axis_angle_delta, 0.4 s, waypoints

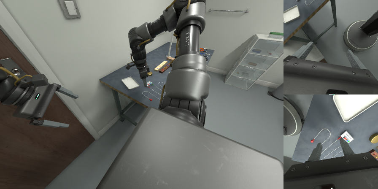R 342 -565 99, -11 -15 -98, 64 -77 5, 58. L 445 -134 202, -24 -43 -87, -51 82 -27, 110. Camera 90 -72 499, 35 -63 -69, -87 -48 0

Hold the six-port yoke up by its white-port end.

right position: 1.6 -4.9 -3.0; rotation: -0.15 0.20 0.97 26.2; gripper: 5.2
left position: -5.1 -7.9 0.9; rotation: -0.55 0.50 0.66 26.8
